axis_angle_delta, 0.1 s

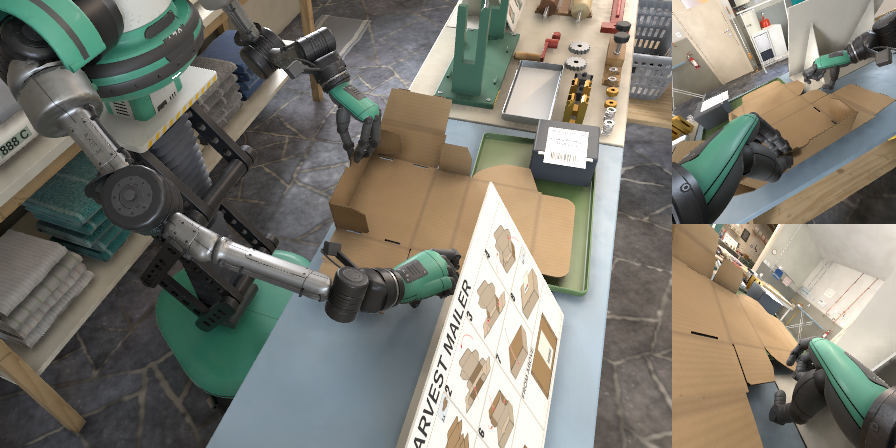R 666 -169 29, 27 36 -89, 56 70 45, 25, tips 16 19 106, 16 75 107, 6 44 74, -10 40 66, -21 39 60. L 441 29 108, 3 -35 -94, -99 10 -7, 0, tips 15 -39 123, 20 -52 126, 4 -51 123, -12 -48 121, -28 -49 109. Base. Camera 778 -721 784, -32 61 -73, 92 39 -9

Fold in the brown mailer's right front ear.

right position: 0.1 0.1 -0.5; rotation: -0.73 -0.46 -0.50 0.5; gripper: 2.5; thumb: 0.0 0.0 0.0; index: 0.0 0.0 0.0; middle: 0.0 0.0 0.1; ring: 0.0 0.0 0.1; little: 0.1 0.0 0.0
left position: 0.0 0.0 0.6; rotation: 0.32 0.47 -0.82 0.1; gripper: 0.0; thumb: 0.1 -3.1 -1.6; index: -0.1 2.1 -1.0; middle: 0.1 0.6 -0.3; ring: 0.1 0.6 -0.3; little: 0.0 0.0 0.0
